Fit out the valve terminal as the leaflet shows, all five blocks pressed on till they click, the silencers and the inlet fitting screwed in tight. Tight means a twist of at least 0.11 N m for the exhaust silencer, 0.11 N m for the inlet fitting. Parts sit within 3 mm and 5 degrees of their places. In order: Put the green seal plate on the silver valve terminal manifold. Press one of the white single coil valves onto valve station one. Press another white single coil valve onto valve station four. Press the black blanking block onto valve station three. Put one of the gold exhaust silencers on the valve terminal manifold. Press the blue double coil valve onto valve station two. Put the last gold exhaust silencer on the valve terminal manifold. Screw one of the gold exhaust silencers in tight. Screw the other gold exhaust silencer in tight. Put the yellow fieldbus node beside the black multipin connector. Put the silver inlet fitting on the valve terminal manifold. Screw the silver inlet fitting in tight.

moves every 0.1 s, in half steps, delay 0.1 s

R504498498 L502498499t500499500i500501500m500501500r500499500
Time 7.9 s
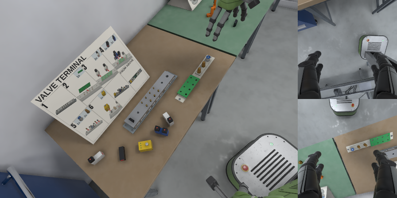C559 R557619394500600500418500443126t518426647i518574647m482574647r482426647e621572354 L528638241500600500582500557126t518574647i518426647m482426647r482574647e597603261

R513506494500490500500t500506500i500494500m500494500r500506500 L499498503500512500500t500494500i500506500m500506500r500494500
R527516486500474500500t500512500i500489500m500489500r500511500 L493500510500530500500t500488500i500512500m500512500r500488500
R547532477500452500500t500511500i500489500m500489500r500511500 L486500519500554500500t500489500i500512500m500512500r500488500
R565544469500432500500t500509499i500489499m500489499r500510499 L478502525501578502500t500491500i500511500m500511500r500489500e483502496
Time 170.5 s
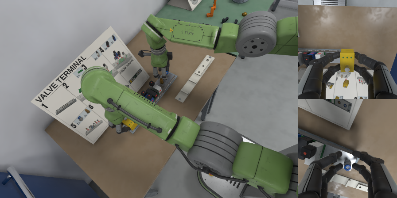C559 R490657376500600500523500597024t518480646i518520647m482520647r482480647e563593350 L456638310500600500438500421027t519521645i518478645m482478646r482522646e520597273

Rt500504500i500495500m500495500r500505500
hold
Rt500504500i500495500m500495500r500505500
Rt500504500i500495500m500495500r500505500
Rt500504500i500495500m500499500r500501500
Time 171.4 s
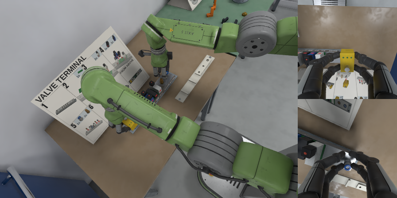C559 R490657376500600500523500597006t518489646i518510647m482516647r482484647e563593350 L456638311500600500438500421027t519521645i518478645m482478646r482522646e520597273

Rt500504501i500495500
Rt500505500
Rt500507496i500488494m500486495r500512496
R504498503500526502500t500511493i500482490m500480491r500519492
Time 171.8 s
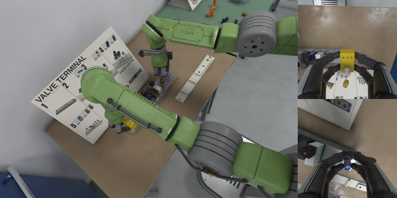C559 R490657376500600500523500597000t518493647i518506647m482516647r482484647e563593350 L456638311500600500438500421027t518521646i518478645m482478646r482522646e520597273

R507498509500574502500t500503498i500493496m500491497r500508498
R512498515500612500500t500501499i500497498m500495498r500504499
R516498514500624500500
R519498510500626500500 Lt500477490i500535483m500536482r500465482
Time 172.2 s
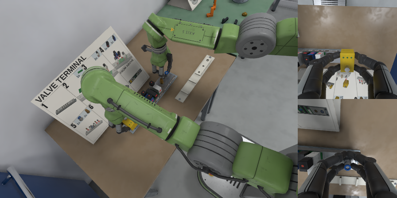C559 R491657378500600500562500578000t518493646i518505646m482515647r482485647e564595350 L456638311500600500438500421027t518521646i518478645m482478646r482522646e520597273

R521500505500626500500m500494498
R521500503500626500500t500502499
R522500499500626500500e512516498
R519500493500626500500
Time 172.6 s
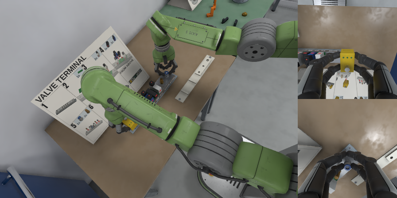C559 R494657379500600500600500501000t518492646i518505646m482515647r482485647e566600350 L456638311500600500438500421027t518521646i518478645m482478646r482522646e520597273

R519498489500626500500
R516500486498626500500
R512500484498626500500i500497499
R510500483500626498500r500505498
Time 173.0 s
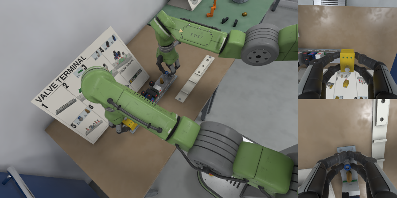C559 R498657378500600500564501423000t518492646i518505646m482515647r482485647e570605349 L456638311500600500438500421027t518521646i518478645m482478646r482522646e520597273

R506498481500626498500
R499498480500626500500
R498500482500626500500
R494498483498626500500
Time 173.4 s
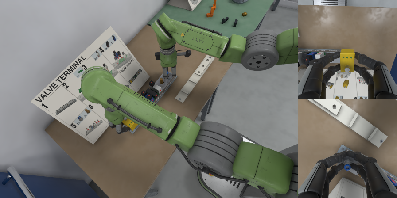C559 R499657374500600500492500400000t518492646i518506646m482515647r482485647e570609348 L456638311500600500438500421027t518521646i518478645m482478646r482522646e520597273

R490498485498628500500
R491500489500600500500
R497498494500552500500
R502498498
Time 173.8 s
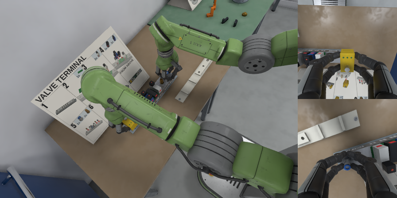C559 R496658371500600500414500448000t518492646i518506646m482515647r482484647e568612347 L456638311500600500438500421027t518521646i518478645m482478646r482522646e520597273

hold
R504498499500500500500i500496498
Rt500501499i500497498m500495498r500504498
R504500499500498500500t500497500i500503500m500498499r500502499
R506500503500470500500t500492501i500510501m500502500r500499500
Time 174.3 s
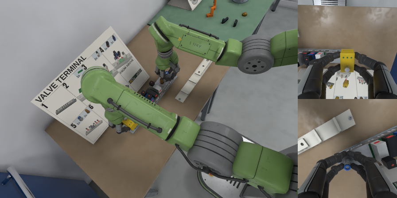C559 R496657371500600500411500454000t518492646i518505646m482515647r482485646e568612347 L456638311500600500438500421027t518521646i518478645m482478646r482522646e520597273

R513498508500424500500t500491501i500512501m500503500r500498500
R516498512500388500500m500503500
R512498517500376500500
R508500515500374500500
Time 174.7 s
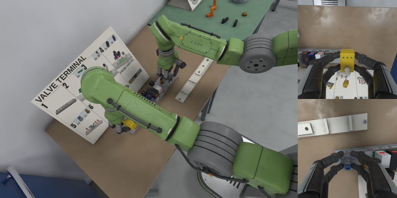C559 R498657372500600500440500420016t518483647i518516647m482517647r482483646e569611347 L456638310500600500438500421027t518521646i518478645m482478646r482522646e520597273

R504498518500374500500
R500498518500374500500
R496498519500374502500
R494498515500376502500
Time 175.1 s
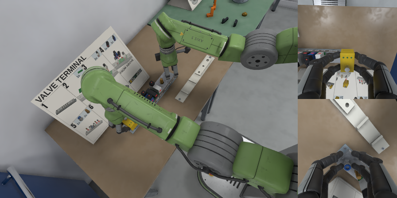C559 R499658376501600500524500403019t518483647i518518647m482518647r482482646e570607349 L456638311500600500438500421027t518521646i518478645m482478646r482522646e520597273

R492498513500376500500
R487498510500374500500
R485498508500374502500
R482498502500374502500
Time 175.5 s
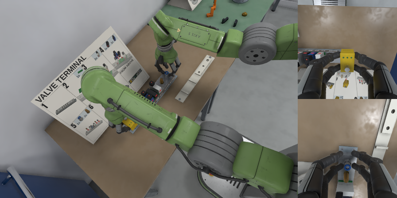C559 R496658379501600500590499457019t518483647i518518647m482518647r482482646e567603350 L456638311500600500438500421027t518521646i518478645m482478646r482522646e520597273

R484498498502376502500
R485498494500374502500
R487498490500374502500
R488498487500374500500
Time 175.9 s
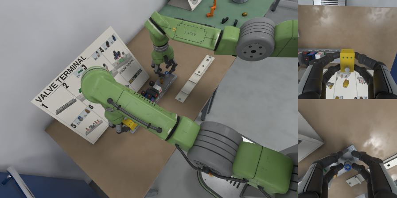C559 R492658379500600500590500543019t518483647i518518647m482518647r482482646e564599351 L456638311500600500438500421027t518521646i518478645m482478646r482522646e520597273

R492498485500376500500
R498500484500402500500r500498501
R501500490500448502500
R501498496
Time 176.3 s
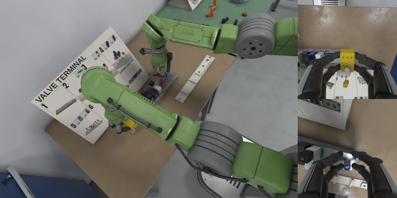C559 R490658376500600500530500596019t518483647i518518647m482518647r482482646e563595350 L456639311500600500438500421027t518521646i518478645m482478646r482522646e520597273

hold
hold
R502498502500500500500
Rt500503500i500497500m500497500r500504500
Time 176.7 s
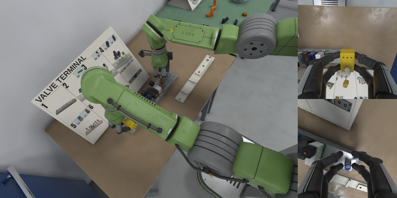C559 R490658376500600500523500597019t518483647i518518647m482518647r482482647e563595350 L456638311500600500438500421027t518521646i518478645m482478646r482522646e520597273

Rt500506500i500495500m500495500r500506500
Ri500495500m500495500
Rt500506500i500495500m500498500r500501500
Rt500506500i500495500m500500499r500500499
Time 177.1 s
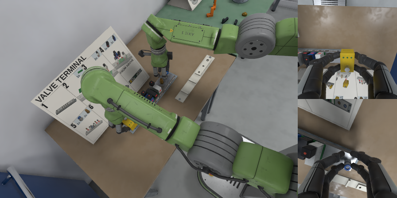C559 R490657376500600500523500597010t518487647i518514647m482516647r482484648e563595350 L456638310500600500438500421027t518521646i518478645m482478646r482522646e520597273

Rt500506500i500495500
Rt500505500i500495500r500501499
Ri500495500
R504498499500508500500t500504498i500494497m500494498r500507498
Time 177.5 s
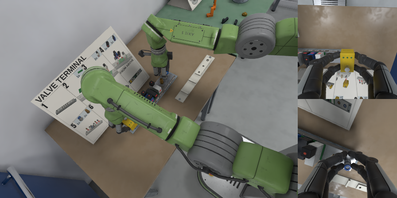C559 R490658376500600500523500597000t518494647i518509647m482516647r482484647e563595350 L456638311500600500438500421027t518521646i518478645m482478646r482522646e520597273

R507498507500550500500t501515492i500479488m500478491r500523490e499490504 Le498502502
R510498513500594500500t501510495i500487493m500485495r500515494
R514498516500620500500t500502499i500497499m500496499r500504499
R518498514500626500500t500501499i500498499
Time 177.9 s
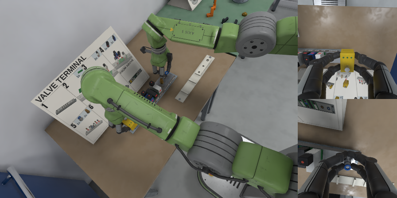C559 R491657377500600500553500585000t519496646i518507646m482515646r482486646e563594350 L456639311500600500438500421027t518521646i518478645m482478646r482522646e520597273

R519500510500626500500r500505498
R521500505500626500500i500497498
R522500501500626500500
R522500497500626500500r500505498
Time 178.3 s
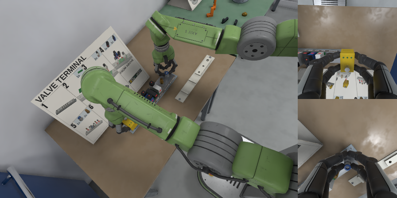C559 R494657379500600500599500512000t518495646i518508646m482515646r482485647e566599351 L456638310500600500438500421027t518521646i518478645m482478646r482522646e520597273

R519500491500626498500
R517500488500626498500
R514500486500626500500
R512498484500626500500 Lt501476490i499535482m499536481r499465482
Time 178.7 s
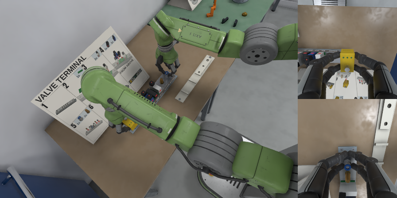C559 R497658378500600500572500431000t518495646i518508646m482516646r482485646e569604350 L456638311500600500438500421027t518521646i518478645m482478646r482522646e520597273

R508498481500626500500 Li499535482m499536481r499465482
R504500481500626498500 Li499535482m499536481r499465482
R499500480498626500500 Lt500477491i499535483m499536482r499465482
R496498482498626500500
